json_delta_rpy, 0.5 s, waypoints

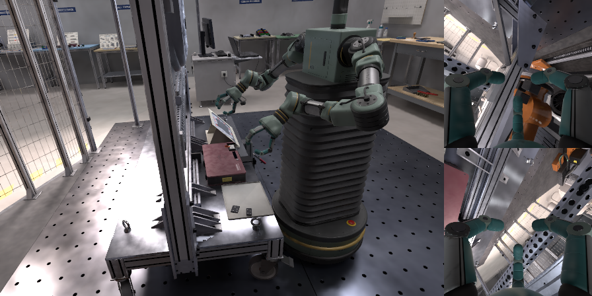R 523 -253 839, 77 0 -64, 64 -8 76, 51, tips 0 -34 134, 29 17 134, -28 17 134. L 524 247 841, 76 0 -65, -57 48 -67, 47, tips 0 32 133, 28 -16 133, -27 -16 132. Base. Camera 839 1138 1306, -20 -87 -44, -97 25 -4

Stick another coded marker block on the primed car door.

{"right": {"position": {"x": -0.4, "y": -0.2, "z": -52.6}}, "left": {"position": {"x": -0.2, "y": 0.4, "z": -52.7}}}
